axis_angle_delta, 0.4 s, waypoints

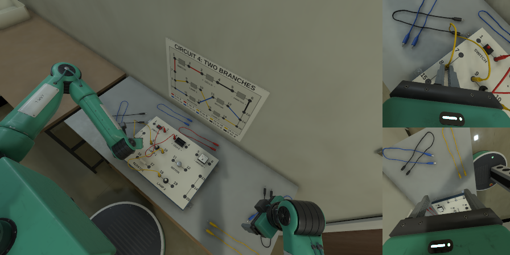R 473 -428 254, 3 17 -98, -99 17 0, 90. L 468 185 52, 45 41 -79, 67 -74 0, 10. Base. Camera 262 -276 898, 45 28 -84, 61 -79 6

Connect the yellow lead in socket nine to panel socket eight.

right position: 0.1 0.0 0.0; rotation: -0.64 0.77 0.03 0.1
left position: 0.1 0.2 -0.9; rotation: -0.56 0.83 0.03 1.3; gripper: 0.0
base: 0.0 0.0 0.0
